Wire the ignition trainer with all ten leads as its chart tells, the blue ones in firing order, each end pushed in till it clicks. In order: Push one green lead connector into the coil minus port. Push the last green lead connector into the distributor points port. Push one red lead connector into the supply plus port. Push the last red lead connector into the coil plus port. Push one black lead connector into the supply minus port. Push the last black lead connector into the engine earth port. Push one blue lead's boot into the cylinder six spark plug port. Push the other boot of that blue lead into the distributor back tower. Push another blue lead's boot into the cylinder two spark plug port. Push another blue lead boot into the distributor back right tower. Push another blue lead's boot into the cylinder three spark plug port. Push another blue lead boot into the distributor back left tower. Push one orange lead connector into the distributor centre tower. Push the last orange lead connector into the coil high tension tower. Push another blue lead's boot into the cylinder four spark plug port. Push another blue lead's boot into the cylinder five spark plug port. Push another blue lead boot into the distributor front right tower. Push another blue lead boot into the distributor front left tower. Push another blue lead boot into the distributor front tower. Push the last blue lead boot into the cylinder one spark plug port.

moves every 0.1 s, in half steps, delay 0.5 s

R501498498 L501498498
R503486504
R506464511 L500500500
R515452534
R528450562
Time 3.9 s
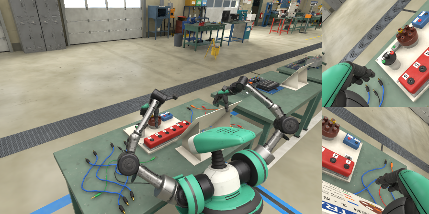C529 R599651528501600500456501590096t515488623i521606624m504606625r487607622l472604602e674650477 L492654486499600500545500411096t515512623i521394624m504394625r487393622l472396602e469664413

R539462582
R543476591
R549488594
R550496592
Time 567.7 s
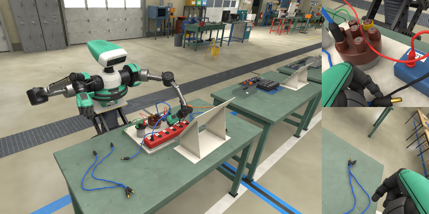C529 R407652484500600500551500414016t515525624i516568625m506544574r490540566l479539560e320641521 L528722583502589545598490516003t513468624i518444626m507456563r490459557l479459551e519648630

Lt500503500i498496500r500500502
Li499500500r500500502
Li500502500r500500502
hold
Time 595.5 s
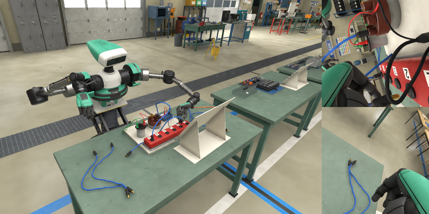C529 R407652484500600500551500414016t515525624i516568625m506544574r490540566l479539560e320641522 L543697557492550414600500490004t514467625i515441627m507455563r490457556l478458551e521654656

L506508507501500507500m500501501
L505508504t502488497l500500501
L505508504500500504500i502511497
L503508504
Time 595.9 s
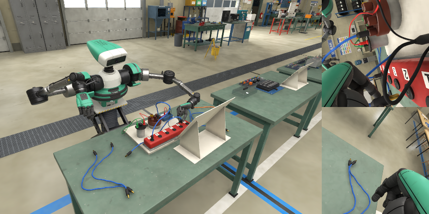C529 R407652484500600500551500414016t515525624i516568625m506544574r490540566l479539560e320641522 L544698558490550414599503490004t514467625i515441627m507455563r490457556l478458551e521654656

L501508503
L499506502
L500504500
L500504500
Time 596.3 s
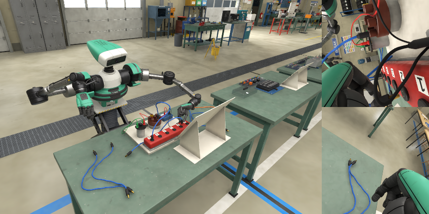C529 R407652484500600500551500414016t515525624i516568625m506544574r490540566l479539560e320641522 L545699559488550414599507490004t514467625i516441627m507456564r490457557l478458552e521656655

L500504500t503489497m500500501r500501501
L500504500
L500504500
L497502501t501489497i501512496
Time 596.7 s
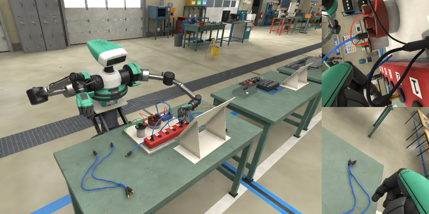C529 R407652484500600500551500414016t515525624i516568625m506544574r490540566l479539560e320641522 L545701560488550414599507490004t514467625i516441627m507456564r490457557l478458552e521656654

L496502500
L496502500504500502500
L498504499506500501500
L500504500505500498500
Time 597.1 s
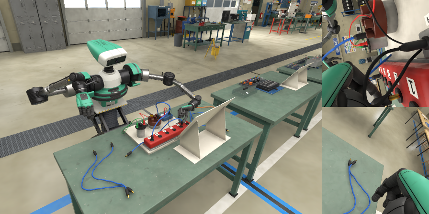C529 R407652484500600500551500414016t515525624i516568625m506544574r490540566l479539560e320641522 L545702560488550414599507490004t514467625i516441627m507456565r490458558l478458552e521657654

L500504500505500498500
L498504499506500501500
L499504497506500501500
hold
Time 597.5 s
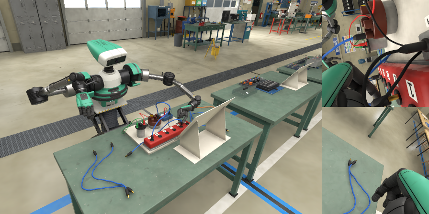C529 R407651484500600500551500414016t515525624i516568625m506544574r490540566l479539560e320641522 L545703560488552415599508490004t513467625i516441627m507456565r490458558l478458552e521657654

hold
hold
hold
hold
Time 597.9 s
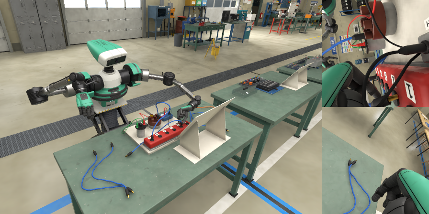C529 R407651484500600500551500414016t515525624i516568625m506544574r490540566l479539560e320641522 L545704560488556418599508491004t513467625i516441627m507456565r490458558l478458552e521656653

L500502500
hold
hold
L500494500
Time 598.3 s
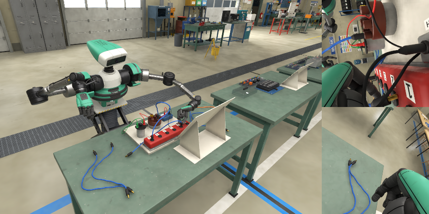C529 R407651484500600500551500414016t515525624i516568625m506544574r490540566l479539560e320641522 L545704559488556418599508491004t513467625i516441627m507456565r490458558l478458552e521656653

L500486500
L498482499
L498484499
Li502511497m500500501l501501501
hold
